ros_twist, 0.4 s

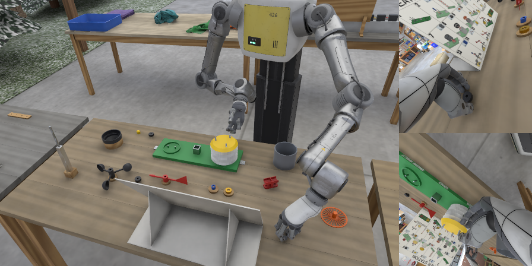R 469 18 116, 94 30 16, 15 6 -99, 19, tips 16 33 134, 26 68 136, 6 69 135, -11 43 71. L 773 416 18, 0 0 -100, -87 48 0, 35, tips 14 -25 134, 26 -77 136, 7 -76 135, -11 -43 71. Base. Camera 1369 545 847, -64 -50 -59, -57 82 -7

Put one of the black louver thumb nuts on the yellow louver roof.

right_twist: {linear: {x: 0.000, y: 0.000, z: 0.000}, angular: {x: 0.00, y: 0.00, z: 0.00}}
right_gripper: {position: 0.019}
right_thumb: {thumb_x: 0.000, thumb_y: 0.000, thumb_z: 0.000}
right_index: {index_x: 0.000, index_y: 0.000, index_z: 0.000}
right_middle: {middle_x: 0.000, middle_y: 0.000, middle_z: 0.000}
right_ring: {ring_x: 0.000, ring_y: 0.000, ring_z: 0.000}
left_twist: {linear: {x: 0.000, y: 0.002, z: -0.002}, angular: {x: 0.00, y: 0.00, z: 0.00}}
left_gripper: {position: 0.026}
left_thumb: {thumb_x: 0.002, thumb_y: -0.011, thumb_z: 0.000}
left_index: {index_x: 0.000, index_y: 0.015, index_z: -0.001}
left_middle: {middle_x: 0.000, middle_y: 0.008, middle_z: 0.000}
left_ring: {ring_x: 0.000, ring_y: 0.000, ring_z: 0.000}
cmd_vel: {linear: {x: 0.000, y: 0.000}, angular: {z: 0.000}}
